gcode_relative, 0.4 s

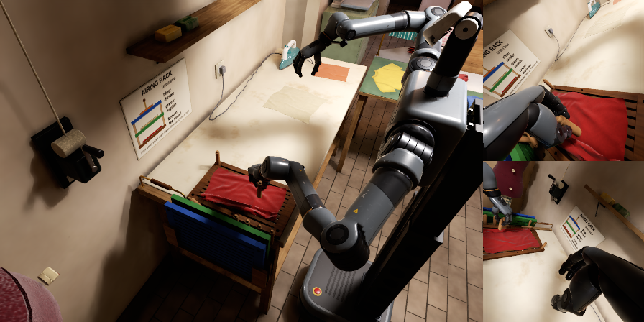R 500 -258 1261, 0 0 -100, 81 58 0, 40, tips 17 19 124, 26 75 125, 6 75 125, -15 75 121. L 482 201 1000, -1 1 -100, -82 57 1, 10, tips 17 -34 123, 25 -61 124, 6 -60 124, -14 -42 56. Base. Camera 169 935 1885, 35 -64 -69, -88 -48 0

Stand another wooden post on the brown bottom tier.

T1 G91 G1 X0.0 Y0.0 Z0.0 A0.0 B0.0 C0.0 S40.0
T2 G91 G1 X-36.1 Y-44.3 Z-1.6 A0.0 B0.2 C-6.2 S0.0
